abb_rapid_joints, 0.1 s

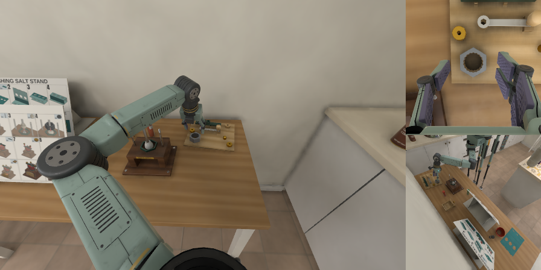R joints -56 99 82 98 92 80 -34, 822 44 91, 35 -5 -94, -16 -99 0, 70. Torso joints 615. Base. Camera 241 1 534, 76 1 -64, 1 -100 0
MoveAbsJ [-56.2,98.7,81.7,98.0,91.7,79.9,-34.2], vmax, fine, tool0;
g_MoveTo 70.1;
Set_torso [614.5];
Set_base [0.0,0.0,0.0];

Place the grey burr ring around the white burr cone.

MoveAbsJ [-56.2,98.4,82.0,98.2,92.0,79.7,-34.3], vmax, fine, tool0;
Set_base [0.0,0.2,0.0];
